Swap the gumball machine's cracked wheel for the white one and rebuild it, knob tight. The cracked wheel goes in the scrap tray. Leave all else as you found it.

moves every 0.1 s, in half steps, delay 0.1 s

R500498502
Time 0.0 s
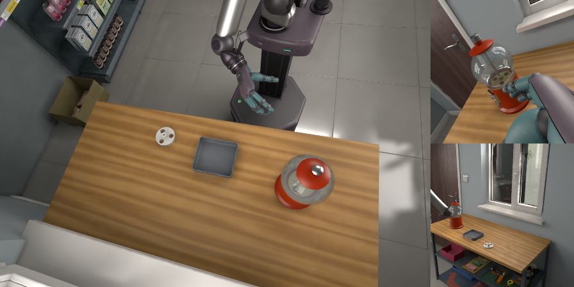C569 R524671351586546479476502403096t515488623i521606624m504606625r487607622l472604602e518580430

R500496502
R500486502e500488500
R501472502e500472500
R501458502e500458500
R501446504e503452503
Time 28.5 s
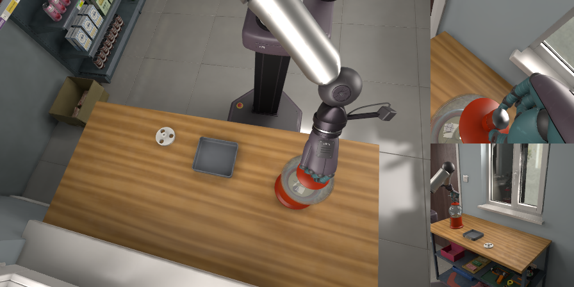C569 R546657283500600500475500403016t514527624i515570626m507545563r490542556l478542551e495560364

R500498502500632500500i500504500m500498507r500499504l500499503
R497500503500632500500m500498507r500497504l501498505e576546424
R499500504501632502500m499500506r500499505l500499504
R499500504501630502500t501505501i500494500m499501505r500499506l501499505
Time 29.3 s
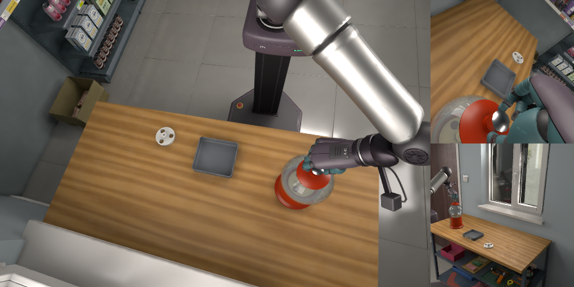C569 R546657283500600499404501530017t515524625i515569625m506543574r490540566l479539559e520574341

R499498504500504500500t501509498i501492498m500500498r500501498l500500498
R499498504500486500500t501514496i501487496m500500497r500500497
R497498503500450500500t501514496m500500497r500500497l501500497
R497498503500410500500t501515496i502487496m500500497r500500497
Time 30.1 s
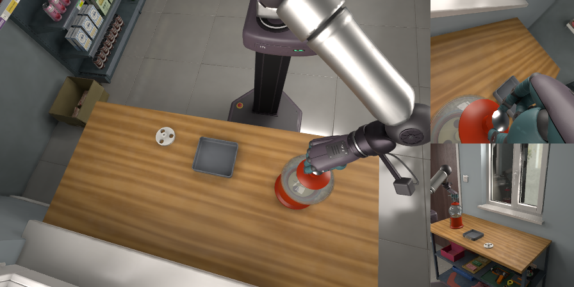C569 R546657283501600500402500479012t516527624i516565625m506544568r490540561l479540555e515567347

R499498504500374500500t500514496m500500497r500501497l500501498
R499498504500374500500e411478567
R499498504500374500500m500500497l500501498
R499498504499382498500t500510497i501490497m500501499r500501499
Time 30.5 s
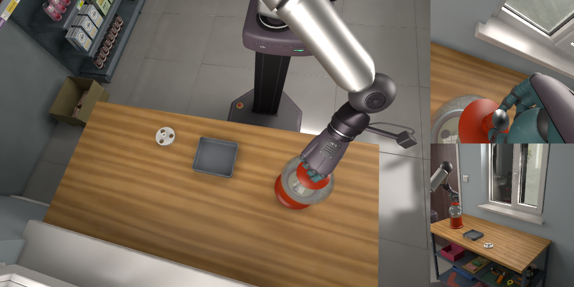C569 R546657283499600500447500415012t516528624i516565625m506544565r490541557l479541552e502560359

R499496504499422498500t500503499i500496499m500500501r500500501l500500501
R499496504499474498500t500498500i500501500
R499498504499538498500t500496500i501502500
R500498502500588498500t499494500i500503500
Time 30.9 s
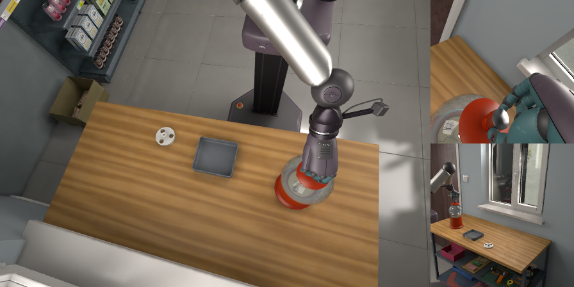C569 R546657283499600500497500400013t516528624i515568625m506544565r490541558l478541553e490561366

R500498500500618500500t499493500i500505500m500500504r500500502l500500502e586500443
R500498500500626500500i499506500m500500506l500500503
R500498502500628502500t500497501i500504501m500500506r500501504l501498505
R499498504500628502500i500501501m500500505r500500504l501499504
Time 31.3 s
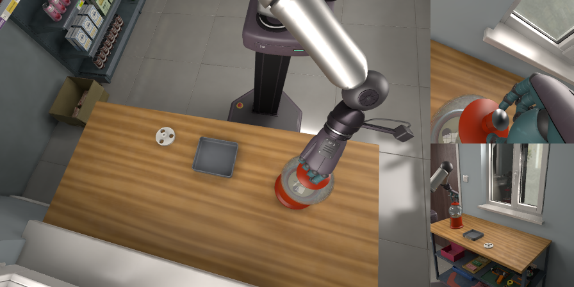C569 R546657283501600500438500421023t515521624i515574625m506544569r490541560l478541555e504561358

R499498504500630502500i500499500l501499503
R499500504500630500500t500506500i500494499m500500502r500499504l500500502
R499500504502628500500i500494500
R499500504502620500500
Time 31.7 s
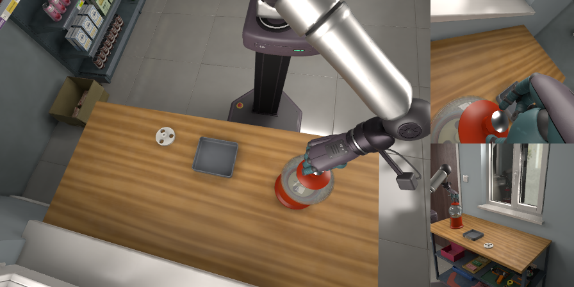C569 R546657283500600499400500491023t516521625i515573625m506543574r491541564l479539559e517568346

R499500504502580500500t500504500i500496500
R499500504500534500500t500504500i500495500
R499498504500502500500t501503499i500495499r500500499l500500499
R497498503500486500500t501508498i501491498m500500497r500500497l500500498
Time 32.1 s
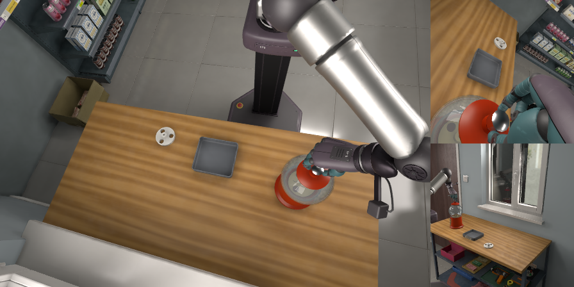C569 R547657283500600500410500544015t514525625i516568626m506543574r491540566l479539560e522576339

R498498501500450500500t501510497i501490497l501500497
R498498501500412500500t501512497i501489497m500500497r500500497
R497498503500384500500t501509498i501492498m500500497r500500497l501501497
R497498503500376500500t500506499i501494499m500500497
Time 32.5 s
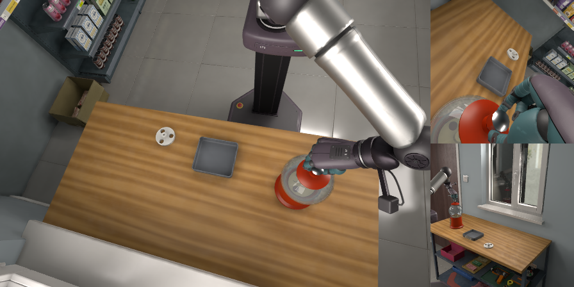C569 R547657283500600500402500518013t515527624i515566625m506543571r491540563l479539557e520572342

R499498504500374500500t500507499i501493499m500500497r499500497l500500498e436452560
R500498502500376500500t500509498i501491498m500500497r499500497l500500498
R499498504500376500500t499511498i501489497m500500497l500500498
R499498504500374500500t500512497i502488496m500500497r500501498l500501498
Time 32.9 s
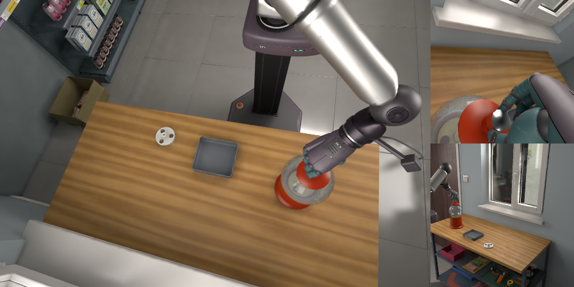C569 R546657283500600500418500442013t516527624i515566626m506544567r490540559l479540554e509563353

R499498504500374498500t500514497i502486496r500501498l500501498
R499498504499382498500t499515496i502485495m500501498
R499496504499420498500t499514496i502484495r500501499l500501499
R499496504499462498500t499513496m500501499r500502499
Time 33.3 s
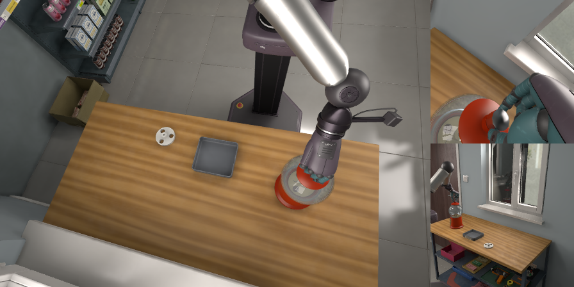C569 R546657283499600501483500401012t516528624i515566625m506544564r490541557l478541552e494560364

hold
hold
hold
R499498504500504500500t499509498i502487497
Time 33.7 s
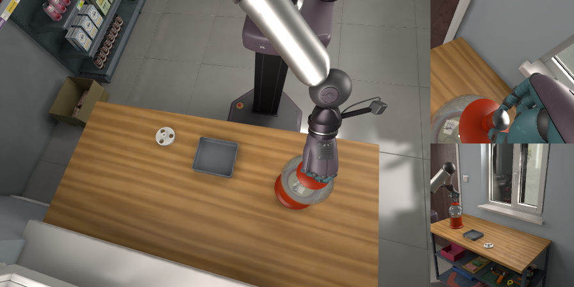C569 R546657283499600500501500400012t515529624i515567625m506545563r490542556l478542551e490561367

R500498502500514500500t500503499i501496499
R500498502500552498500t500499500i500501500e536492478
R500498502500592498500t500497500i500503500
R500498502500618500500t500495500i500504500
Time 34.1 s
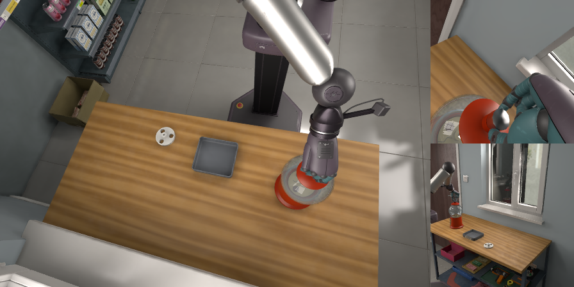C569 R546657283500600500490500401014t515528624i515569626m506545563r490542556l478542551e492561365

R498498500500626500500t500492500i500506499m500499505r500500503l501498502
R498498501500630500500i500504500m500498507r500499504l500499502
R498498501500630500500m500499507r500498507l500498505
R499498504500630502500m500500506r500500504l500500504
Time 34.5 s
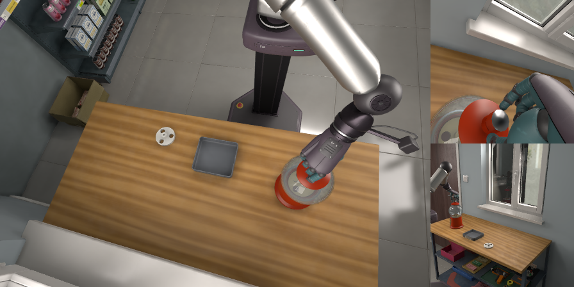C569 R546657283501600500424501435024t515521624i515575625m506543567r490542559l478541553e508562355

R501500504501628502500t500505501i500494500m500501505r500499505l501499506
R501500504502628500500
R499500504502620500500t500505500i500494500m500500501
R499498504500580500500t500505500i500494500
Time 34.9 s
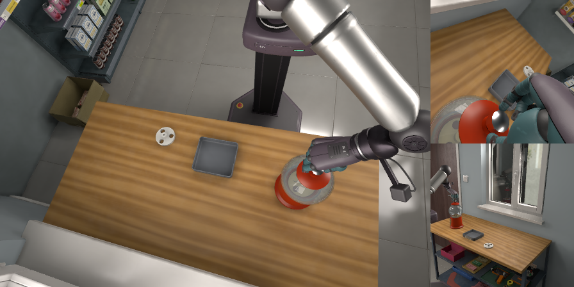C569 R547657283500600499401500511019t515523625i515571626m506544574r490540565l479539559e520571343

R499498504500534500500t500505499i501495499l500500499
R497498503500504500500t501510498i501491498m500500498r500500498l500500498
R497498503500486500500t502515496i502486496m500500497r500500497l501500497
R497498503500450500500t502516496i502486496m500500497r500500497
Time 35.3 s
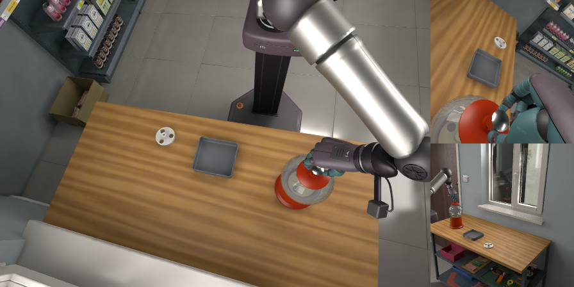C569 R547657283500600499410500544014t515526625i515567625m506543574r490540565l479539559e522576340

R497498503500410500500t501517496i502485496m500500497r500500497l501500497
R497498503500384500500m500500497r500500497e456452545
R498498501500376500500m500500497r500500497l500500498
R498498501500376500500m500500497r500500497l500500498
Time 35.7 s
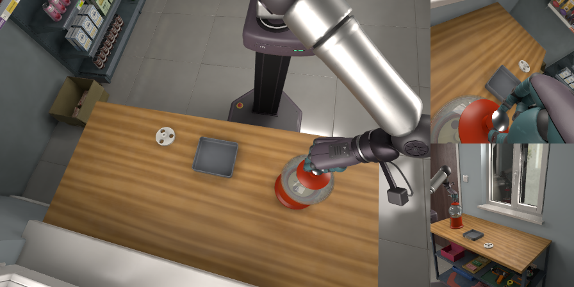C569 R547657283500600500400500499013t515527625i515566625m507544569r491540561l479539555e518569345

R498498501500374500500t502515496i502487496m500500497l500500498
R499498504500374500500t502513497i502489497m500500497r499501498l500501498
R499498504500374500500t502512497i502490497m500500497
R499498504498374500500t501512497m500501498l500501499
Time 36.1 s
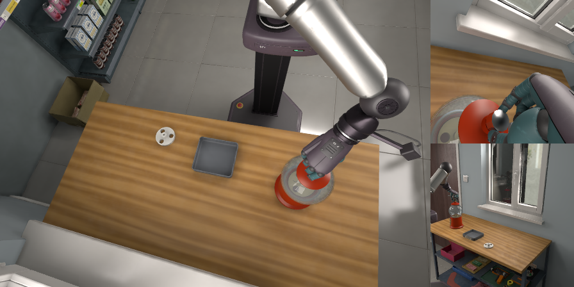C569 R546657283500600500431500428013t515526625i515566625m507544566r490540558l479540553e506561356

R499498504498382500500t500509498i501492498r500501499
R499498504499422498500t500502500i500497500m500500501r501500500
R500498502499474498500t500498500i500500501r500499500l500499500
R501498502499538498500t499496500i500502500e524496485
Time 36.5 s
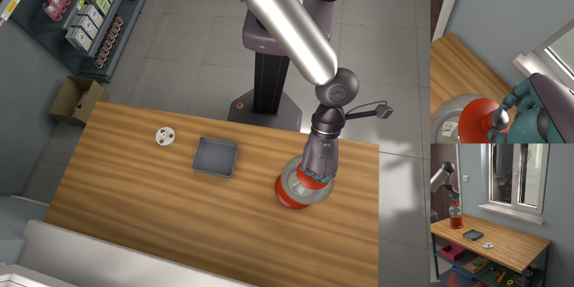C569 R546657283499600500495500400014t516527624i515568626m507544564r490541557l478541552e492561366

R501500502500588498500t499494500i500503499
R501498502500616500500t499493500i500507499m500499504r500500502l500500503
R500498500500626500500i500505500m500500506r500501505l501500503
R500496502500630502500m500500506r500500505
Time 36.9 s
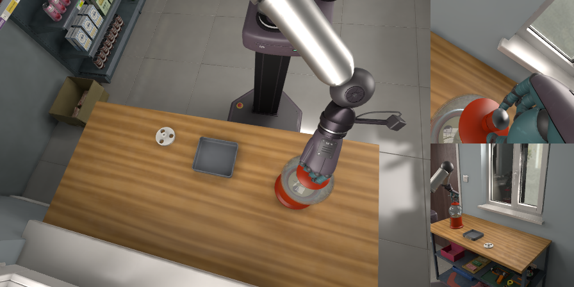C569 R546657283500600500456501410022t515521625i515572625m507544566r490540558l478540553e500560361

R500498502500630502500m499500505r500499503l501499504
R499498504500628502500r500499503
R499500504500628500500t500506500i500494500m500500502r500501504l500500504
R499500504500628500500r500501503
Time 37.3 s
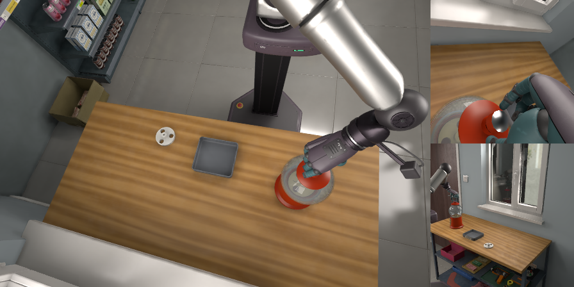C569 R546657283500600499404500471026t515518625i515575626m506543573r490539563l479539558e515566349

R499498504502620500500t500505500i500494500
R499498504502580500500t500505500i500494500
R499498504500534500500t500502500i500498500m500500501
R499498504500504500500t501505499i501494499m499500500r500500499l500500499
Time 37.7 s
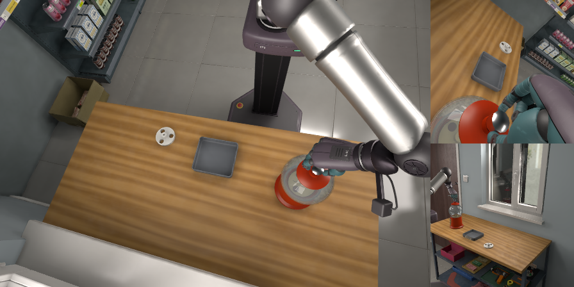C569 R547657283500600500409500541016t515525625i515568626m507543574r490540566l479539560e522575340

R497498503500486500500t501511497i501489497m500500497r500500497l500500497
R498500501500450500500t501516495i502484495l501500497
R498498501500410500500m500500497r500500497l501501497
R497498503500384500500t501515496m500500497r500500497l501501497
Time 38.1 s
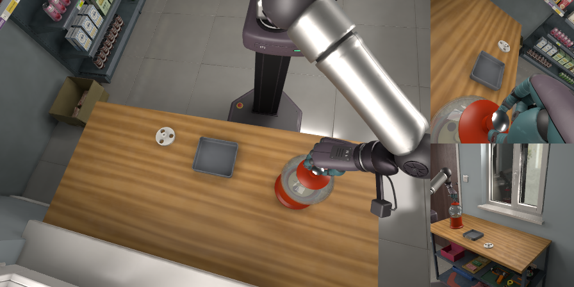C569 R547657283500600500406500534012t515527624i515565625m506543571r490540564l479539557e522574341

R497498503500376500500m500500497r500500497e445448555
R499498504500376500500m500500497r500500497l500500498
R499498504500374500500
R499498504500374500500t501516496m500500497r500501497l500500498
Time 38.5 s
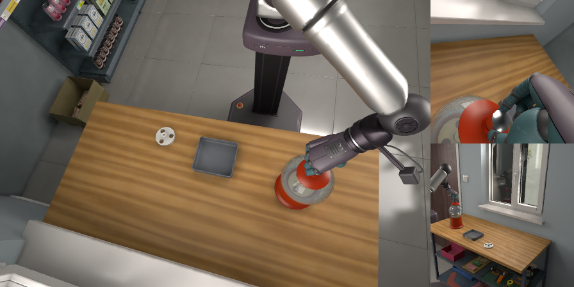C569 R546657283500600500408500460012t515527624i515564625m507543568r490540560l479540554e513565350

R499498504500374500500
R499498504500374500500m500500497l500501498
R499498504499382498500t500515496m500501498r499501499e403510552
R499496504499420498500
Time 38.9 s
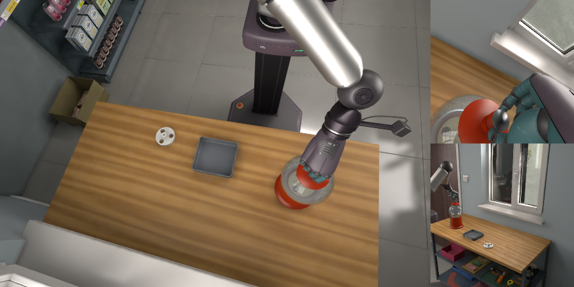C569 R546657283499600501465500406011t516528624i515565625m507543565r490541557l479540552e499560362

R499496504499460498500
Rt500513496m500501499r500501499l500501499
hold
hold
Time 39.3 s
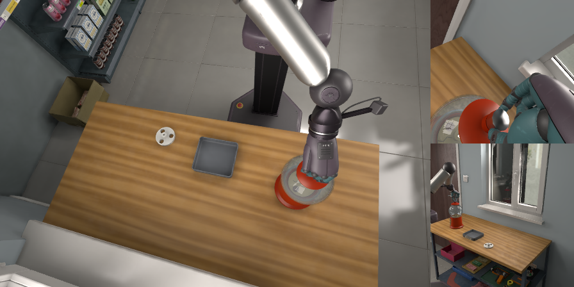C569 R546657283499600500501500400012t516529624i515566625m507545563r490542557l478541551e490561366

R499498504500506498500t499510498i502488497
R500498502500516498500t500503499i501496499
R500498502500552498500t500499500i500501500
R498498501500592498500t501497500i500503500
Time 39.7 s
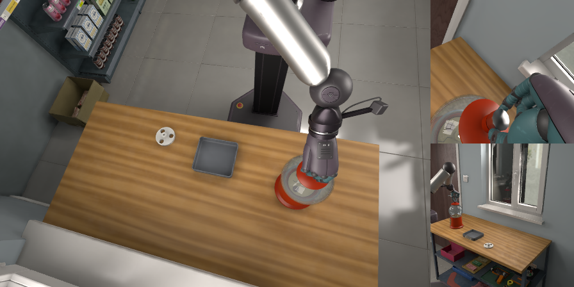C569 R546657283500600500498500400013t515528624i515567625m507545562r490542556l478542551e490561366

R498498501500618500500t501495500i500504500
R500498502500626502500t500492500i500507500m500499505r500499504l500500503e587516433
R500498502500628502500i500505500m500499506l500499504
R500498502500628500500m500500506r500499507l501498506
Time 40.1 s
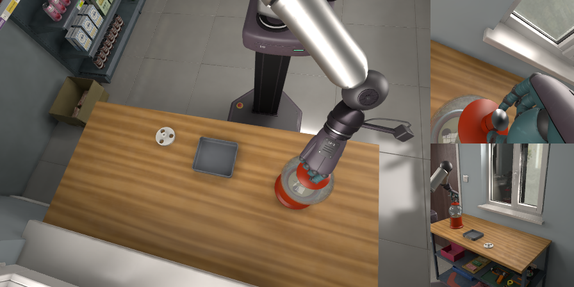C569 R546657283501600500438500421021t516523624i515572625m507545564r490542557l478542551e504560358

R500498502500630500500m500500506r500499505l501499503
R499500504500630500500t500505500i500495500m500499506r500499505l501498505
R499500504502628500500
R499500504502620500500i500495500l500499502
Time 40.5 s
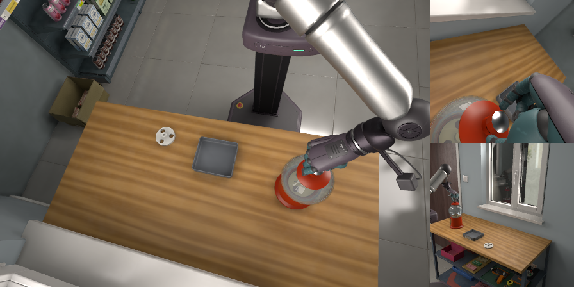C569 R546657283501600499400501491023t515520624i515574625m507544572r490540564l479540557e517568346

R499498504502580500500t500503500i500495500
R499500504502534500500t500503501i500495500
R499498504500502500500
R497498503500486500500t500501499
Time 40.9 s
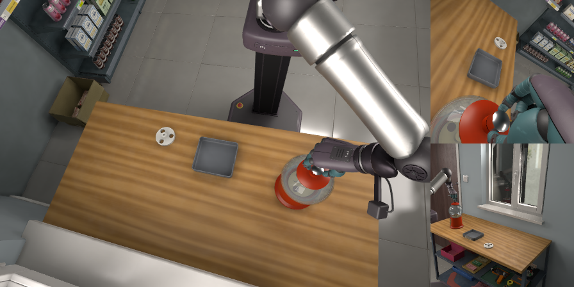C569 R547657283500600500410500544015t515525624i515567626m507543574r490540566l479539559e522576339

R497498503500450500500t500506498i501493498m500500499r500500499l500500499
R498500501500412500500t500511497i501488497m500500497r500500497l501500497
R499498504500384500500t500512497
R499498504500376500500t500512497i502488497m500500497r500500497l501501497
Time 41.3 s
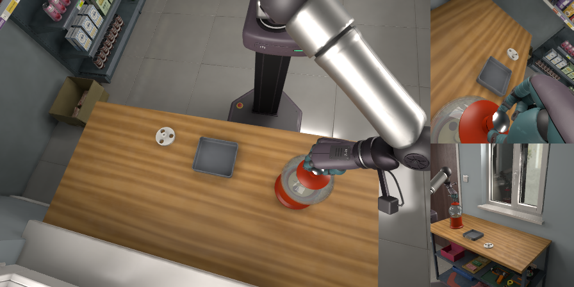C569 R546657283500600500402500518013t516526624i515565625m507543573r490540564l479539558e520572342

R499498504500374500500t500512497m500500497r500500497
R499498504500374500500m500500497l500500498
R499498504498374500500m500500497r500500497l500500498e419466569
R499498504498374500500
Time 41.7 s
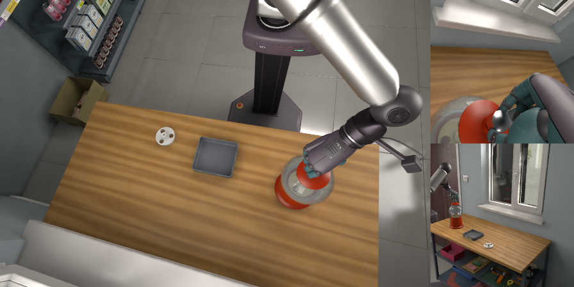C569 R546657283500600500418500443012t516527624i515565625m507543569r490540561l479540555e510562353

R499498506500374500500m500500497r500501497l500501498
R499498506500382500500t499509498i501491497
R497496503499422498500t499502499i500496499m500500501r500500501l501500500
R497498503499474498500t500498500i501500500l500499501
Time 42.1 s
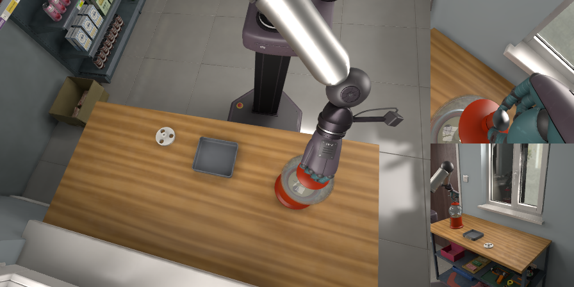C569 R547657283499600501483500401012t516528624i515566625m507543565r490541558l479540553e495560364

R497498503499538498500t500496500i501502500
R500500502500586498500t499494501i500504500e565492462
R500498500500616500500t499494501i499507500m500500503r500500502l500500503
R500498500500624500500i499507499m500500505r500500504
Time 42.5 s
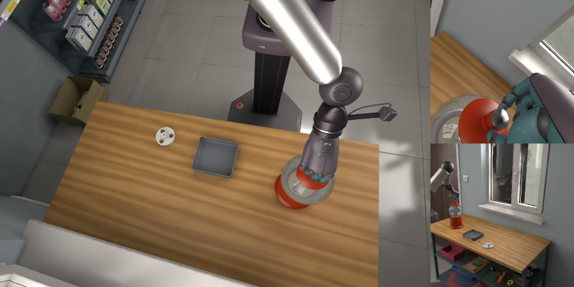C569 R546657283500600500474500403018t516524624i516570626m507543567r490540559l478539553e496559364

R500496502500626502500i500503500m499500505r500500504l500500503
R499498504500626502500t499507500i500495500m499500504r500500505l501500504
R499498504500628500500t499506500i500490500
R499500504500620500500t500506500i500495500
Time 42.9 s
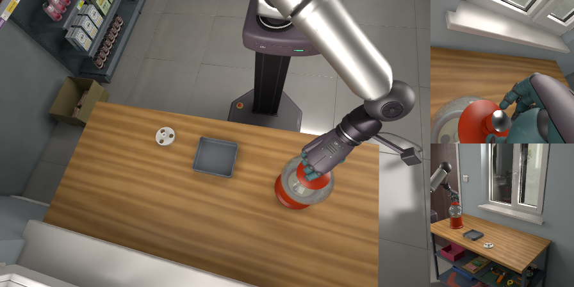C569 R546657283500600500413500451022t515522625i515574626m506543573r490540564l478539558e512563352

R499500504502580500500t501500500i500495500
R499500504502534500500t501505499i500497499r500500499
R497498503500504500500t501509498i501493498m500500498r500500497l500500498
R497498503500486500500t501515496i501488496m500500497
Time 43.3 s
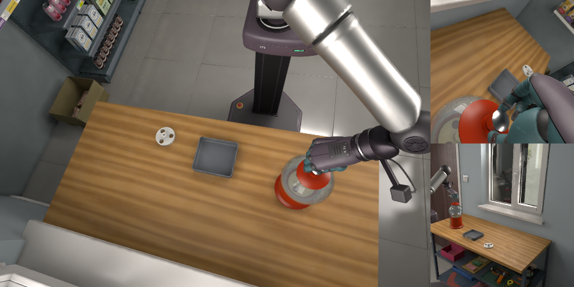C569 R547657283500600500400500503014t515526625i515567625m506543574r490540566l479539560e519570345

R498496501500450500500i501489497m500500497r500500497l501500497
R498496501500412500500m500500497r500500497
R497494503500388500500m500500497r500500497l501500498e439458555
R497494503500380500500m500500497r500500497l500500498
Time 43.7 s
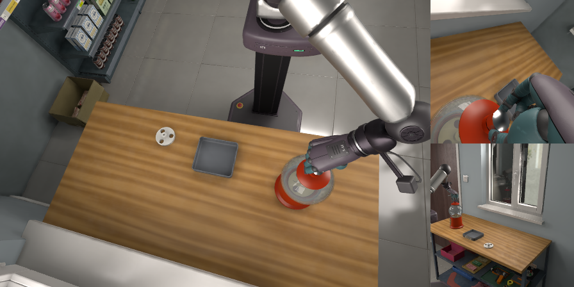C569 R547657283500600500403500475012t515528624i515566625m506543570r491540562l479539556e516566348

R500494502500376500500m500500497r500500497l500500498
R500496502498376500500
R499496504498376500500t501512497i502489497m500500497r499501498l500501498
R499496504498384500500
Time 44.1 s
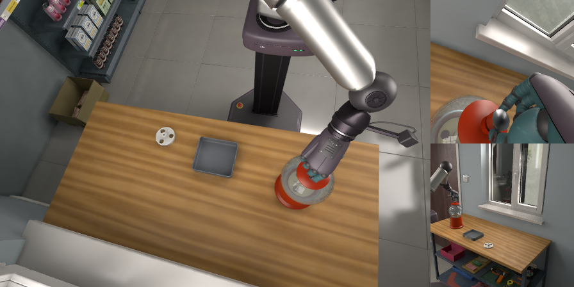C569 R546656283500600500448500415011t515528624i515566625m506543567r491540559l479539554e502560360

R499494504498420500500
R498494501499460498500m500501498r500501498l500501498
R500496502
hold
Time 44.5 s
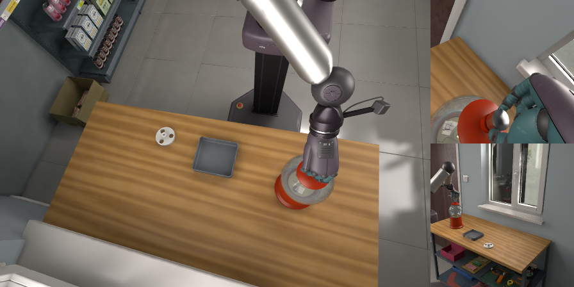C569 R546656283499600500499500400011t515528624i516566625m506544564r490541557l479541552e491560367

Rm500501499r500502499
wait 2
R500500502
R501500502
hold
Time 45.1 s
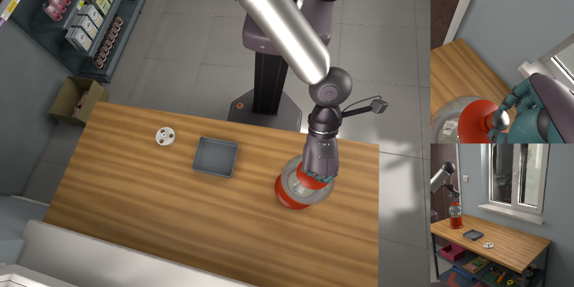C569 R546656283500600500500500400012t515528624i516566625m506545562r490543556l478541551e490561367

hold
R500498502
hold
hold
R500484502
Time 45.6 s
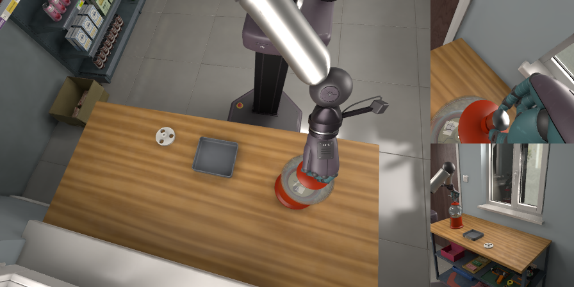C569 R547656283500600500500500400012t515528624i516566625m506545562r490543556l478541551e490561367

R503470505
R520462519500504500500
R540468539500508500500
R564490559500512500500e542474504
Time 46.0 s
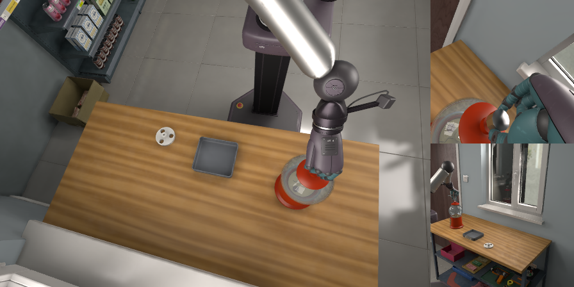C569 R549651284500600500499500400012t515528624i516566625m506545562r490543556l478541551e491559369

R581516573500514502500t501511498i501490498e554480489
R588538579500516500500
R586550577500518500500
R573570570500518500500t501510497
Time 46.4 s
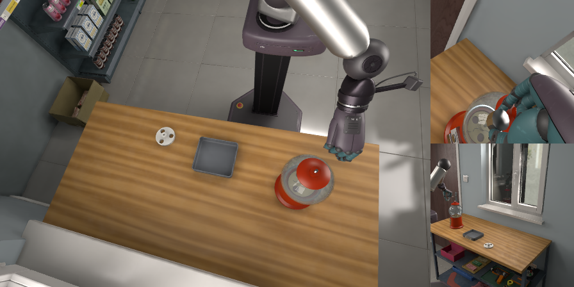C569 R563655297500600500490500401012t515528624i515566625m506545562r490543556l478541551e500555368

R560588556500518500500
R542608539500518500500
R526618527500518500500e551576403
R516624518500518500500
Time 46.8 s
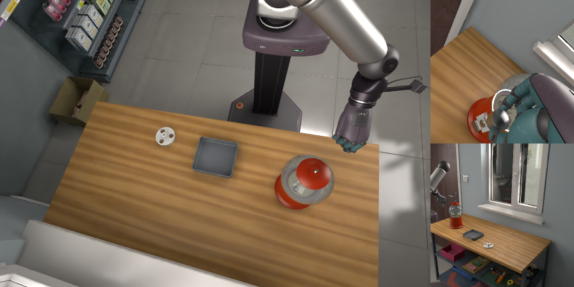C569 R574672306500600500478500402012t515528624i515566625m506545562r490543556l478541551e512560355

R513624515500518500500
R511626515500518500500
R512626517500516500500e552606432
R511626515500516500500e550612440
